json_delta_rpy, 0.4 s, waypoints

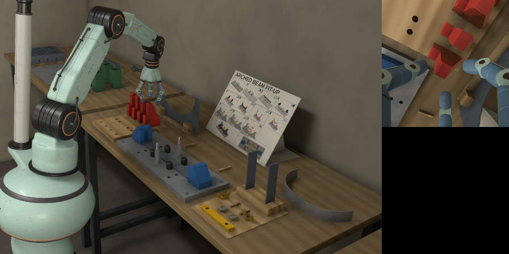R 490 290 1019, 0 10 -99, 100 0 0, 53, tips 0 -35 146, 29 17 147, -30 17 147. Base. Camera -456 -1352 1706, 53 75 -40, 82 -57 4

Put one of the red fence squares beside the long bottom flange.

{"arm": {"position": {"x": 0.0, "y": 0.0, "z": -22.3}, "rotation": {"roll": -0.3, "pitch": -0.4, "yaw": -0.1}, "grip": 0.27, "thumb": {"thumb_x": 0.0, "thumb_y": 8.6, "thumb_z": 0.0}, "index": {"index_x": -6.4, "index_y": -3.8, "index_z": 0.0}, "middle": {"middle_x": 8.1, "middle_y": -4.8, "middle_z": 0.0}}}
